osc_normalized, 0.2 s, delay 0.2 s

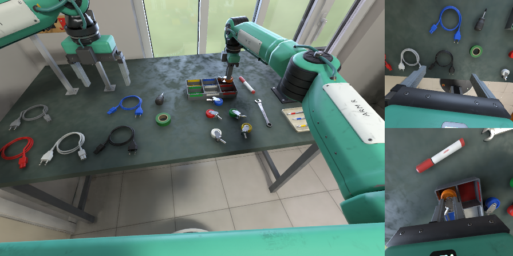R 831 -208 67, 0 0 -100, -100 4 0, 20. L 566 234 226, 0 0 -100, 0 -100 0, 110. Camera 133 -3 513, 64 -3 -77, -4 -100 0

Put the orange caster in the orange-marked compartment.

[-0.005, -0.002, -0.074, 0.000, 0.000, 0.000, 0.74, 0.000, 0.000, 0.000, 0.000, 0.000, 0.000, -1.00]
